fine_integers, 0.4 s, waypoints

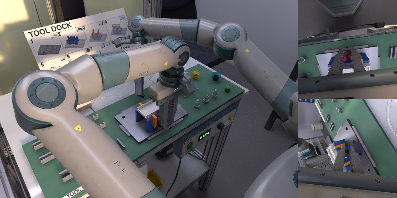R 612 21 944, -62 44 -66, 39 -55 -74, 15. L 453 20 925, 0 0 -100, -2 100 0, 22. Base. Camera 60 400 1485, 60 -46 -65, -60 -80 2
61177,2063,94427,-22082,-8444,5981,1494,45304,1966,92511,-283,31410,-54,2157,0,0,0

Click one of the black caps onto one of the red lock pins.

59646,3372,93494,-22798,-4820,8709,0,45309,1962,92505,-283,31412,-40,2157,-7,8,0
